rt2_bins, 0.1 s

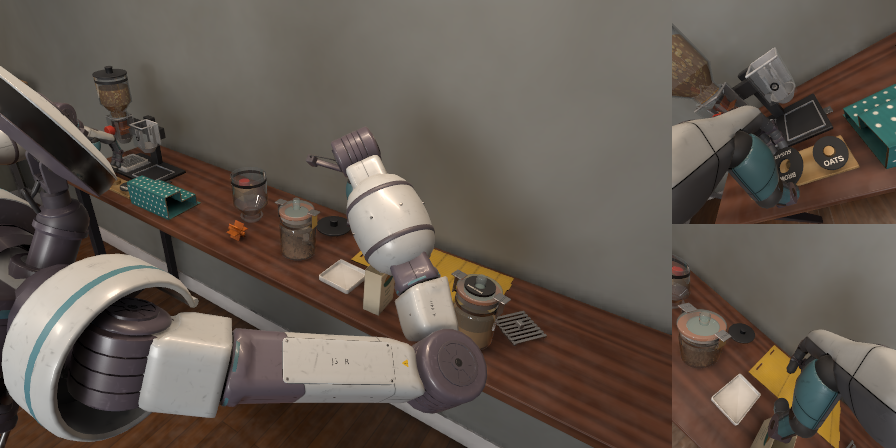R 745 -200 220, -1 0 -100, 99 17 -1, 30, tips 25 23 133, 24 93 135, 9 54 93. L 728 820 86, 1 1 -100, -99 -15 -1, 59, tips 21 -17 153, 30 -97 154, 6 -96 154. Base. Camera -145 -691 834, 72 45 -53, 55 -84 2

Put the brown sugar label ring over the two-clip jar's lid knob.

0 128 128 128 128 128 128 191 128 128 128 128 128 128 128 128 128 122 115 140 128 129 126 160 128 128 128 128 128 128 128 128 128 128 128 128
